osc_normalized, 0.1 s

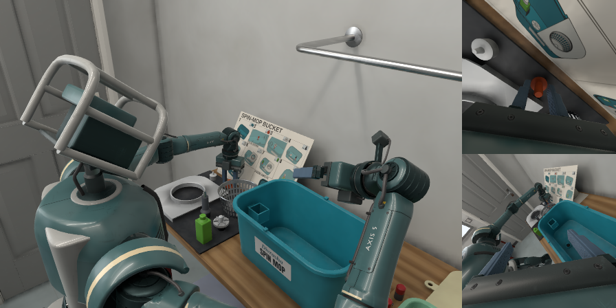R 462 -202 416, 3 89 -46, 89 -23 -39, 110. L 578 435 36, -7 -5 -100, 61 -80 0, 34. Base. Camera -22 -684 810, 43 79 -45, 87 -48 -2

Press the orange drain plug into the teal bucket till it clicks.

[0.000, 0.000, 0.000, 0.000, 0.000, 0.000, -1.00, 0.000, 0.000, 0.000, 0.000, 0.000, 0.000, 0.38, 0.000, 0.000, 0.000]
